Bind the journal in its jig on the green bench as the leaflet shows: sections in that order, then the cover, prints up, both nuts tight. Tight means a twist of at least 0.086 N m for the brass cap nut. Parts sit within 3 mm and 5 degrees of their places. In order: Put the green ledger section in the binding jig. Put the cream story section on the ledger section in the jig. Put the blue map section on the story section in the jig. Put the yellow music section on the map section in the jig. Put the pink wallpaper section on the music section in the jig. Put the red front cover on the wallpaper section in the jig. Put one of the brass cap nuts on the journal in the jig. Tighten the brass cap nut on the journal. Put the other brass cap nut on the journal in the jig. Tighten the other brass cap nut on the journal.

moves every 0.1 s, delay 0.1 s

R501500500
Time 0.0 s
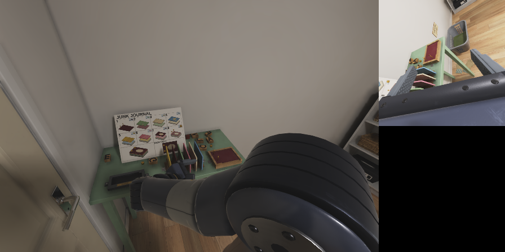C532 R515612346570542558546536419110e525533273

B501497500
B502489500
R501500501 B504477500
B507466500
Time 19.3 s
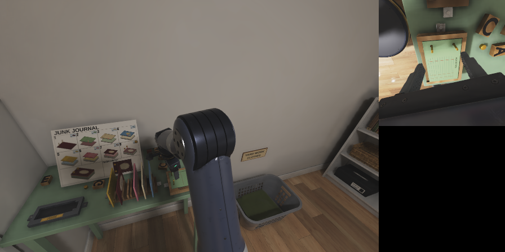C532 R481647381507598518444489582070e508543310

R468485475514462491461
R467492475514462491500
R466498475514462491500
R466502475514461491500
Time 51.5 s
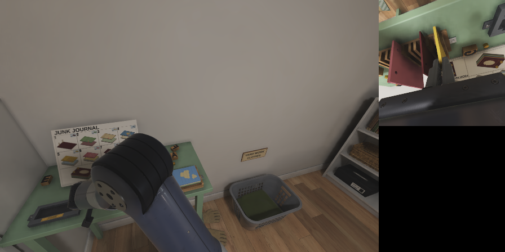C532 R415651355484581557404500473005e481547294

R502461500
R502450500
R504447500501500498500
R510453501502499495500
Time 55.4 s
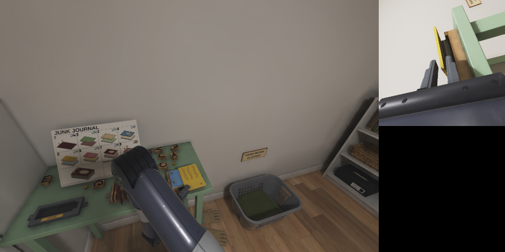C532 R502663370556500583500600500022e466578324

R500499498
R494499490
R489498483499501501540
R489489482495503507540
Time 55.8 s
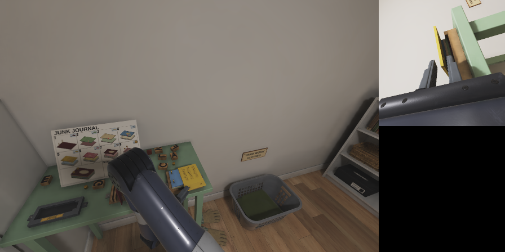C532 R500663367557500583500600500022e464578322

R493479485490505514540
R500475493484508521540
R504477501480511526540
R509482509478513529540
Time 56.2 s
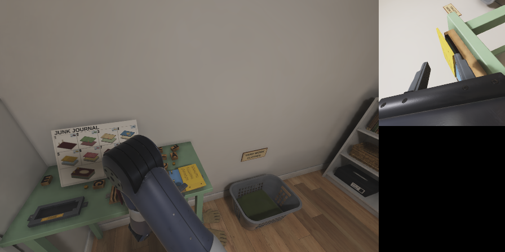C532 R498654363561529574476595483055e474559309

R511488515477512530540
R513494520477512530540
R514499523478512530532
R513504524478511530500
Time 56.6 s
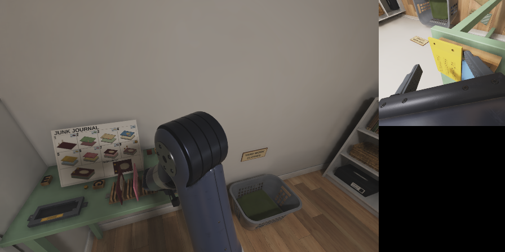C532 R502650369549575545433565464091e503540301

R511508522478511529500
R508512518480511527500
R505514515482509525500
R504511510487506519500
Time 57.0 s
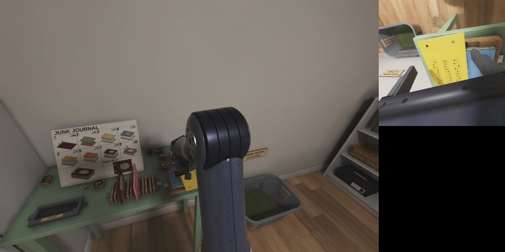C532 R507655378516598511408519465110e514541308

R502507506492504512500
R500504502496502506500
hold
hold
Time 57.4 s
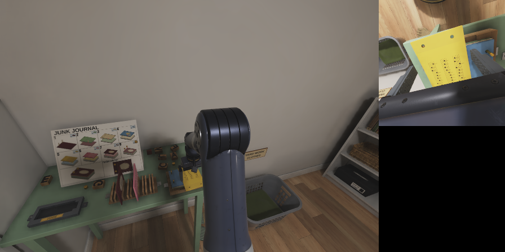C532 R507658381500600500405500469110e518545317

hold
R501499499
R501500499
R500506498499500500500
R500513498
R500515499
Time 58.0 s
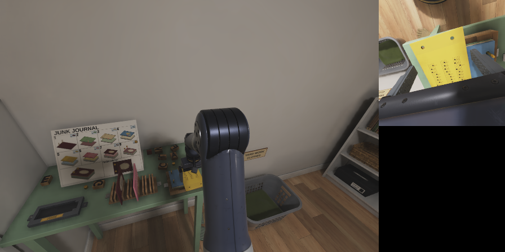C532 R507659381500600499405500468110e518545318

R500512499
R500507499
R500503500500500499482
hold
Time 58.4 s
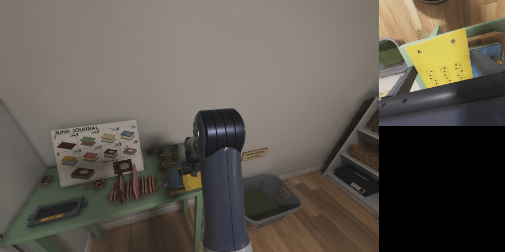C532 R507664381500600499405500469110e517547320

hold
hold
R501499499
R500493500500503500500
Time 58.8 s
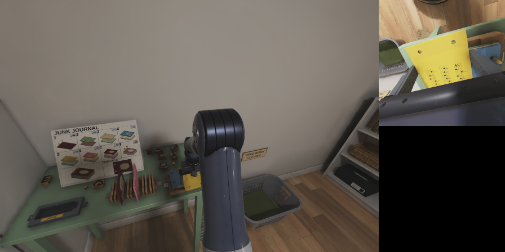C532 R507664381501600499405500468104e517547321

R499485501500508500500
R495481503501522500500
R491482504501536500500
R488488506500545501500
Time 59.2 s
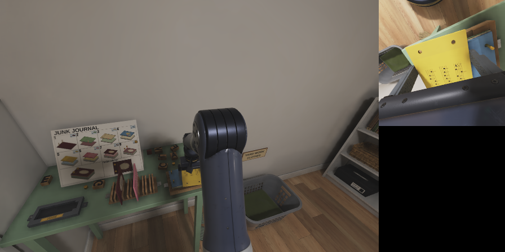C532 R505658382501600499400501492104e517545318

R487494507500548501500
R486498508500550501500
R485499508501549500500
R486499508501548500500
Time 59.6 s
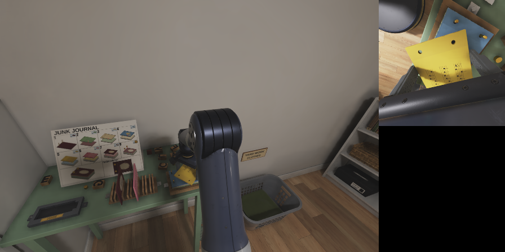C532 R499656385500600499420501560104e515546319

R487500507501544501500
R490500505501535501500
R494500503500522500500
R497499501500511500500
